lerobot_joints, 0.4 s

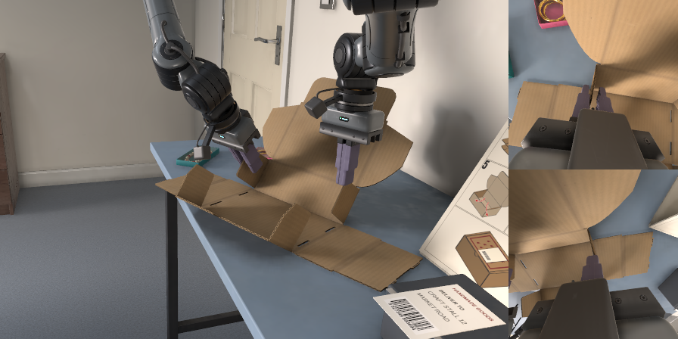R joints -4 13 -30 87 -34 -73 62, 310 -115 99, 0 0 -100, 3 -100 0, 0. L joints 34 22 -126 81 32 -62 97, 298 109 66, 60 2 -80, 3 -100 0, 17. Torso joints 700. Base. Camera -364 -551 382, 67 66 -33, 71 -70 5
{"right_j1.pos": -4.3, "right_j2.pos": 13.4, "right_j3.pos": -30.5, "right_j4.pos": 86.5, "right_j5.pos": -33.8, "right_j6.pos": -73.2, "right_j7.pos": 62.4, "right_grip.pos": 0, "left_j1.pos": 33.9, "left_j2.pos": 22.4, "left_j3.pos": -126.0, "left_j4.pos": 81.5, "left_j5.pos": 32.0, "left_j6.pos": -61.7, "left_j7.pos": 97.3, "left_grip.pos": 19, "t1.pos": 700.4, "forward.pos": 0.0, "left.pos": 0.0, "turn_left.pos": 0.0}

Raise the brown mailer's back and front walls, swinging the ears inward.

{"right_j1.pos": -4.2, "right_j2.pos": 13.8, "right_j3.pos": -31.3, "right_j4.pos": 86.1, "right_j5.pos": -33.0, "right_j6.pos": -72.3, "right_j7.pos": 62.5, "right_grip.pos": 0, "left_j1.pos": 34.2, "left_j2.pos": 26.9, "left_j3.pos": -121.8, "left_j4.pos": 89.4, "left_j5.pos": 27.1, "left_j6.pos": -63.4, "left_j7.pos": 96.1, "left_grip.pos": 19, "t1.pos": 700.2, "forward.pos": -0.2, "left.pos": 0.0, "turn_left.pos": 0.0}
